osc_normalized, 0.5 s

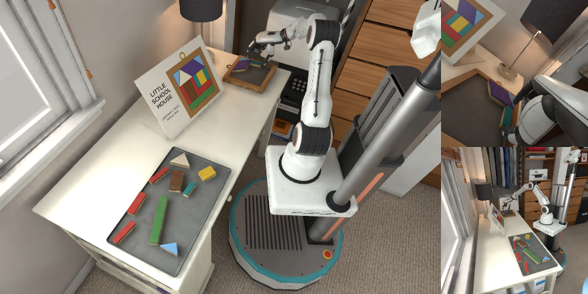R 202 -689 834, 22 -9 -97, 89 -39 23, 41, tips 22 23 177, 22 110 178, 9 62 100, -14 58 89, -30 56 81. Base. Camera 388 651 1760, 0 -61 -79, -100 -3 3

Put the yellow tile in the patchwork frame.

[0.058, 0.153, 0.164, 0.025, 0.051, -0.128, 0.39, -0.003, -0.006, 0.000, 0.000, 0.000, 0.000, 0.000, 0.000, 0.024, 0.001, -0.002, 0.026, -0.001, 0.000, 0.017, 0.000, 0.000, 0.000]
